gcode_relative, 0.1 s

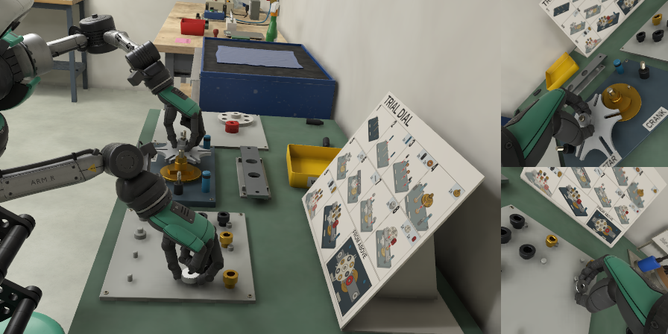R 578 -383 17, 0 1 -100, 100 -9 0, 22, tips 15 28 124, 24 66 125, 6 65 125, -10 43 56, -22 41 51. L 548 83 56, 0 -1 -100, -97 23 -1, 19, tips 17 -29 124, 24 -63 126, 7 -64 125, -10 -43 56, -22 -41 51. Base. Camera 576 -1062 505, 11 91 -40, 99 -8 9

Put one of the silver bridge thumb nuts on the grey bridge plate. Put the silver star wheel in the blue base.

T1 G91 G1 X0.0 Y0.0 Z0.0 A0.0 B0.0 C0.0 S6.7
T2 G91 G1 X0.2 Y-0.3 Z-0.3 A0.0 B0.0 C-0.5 S4.3
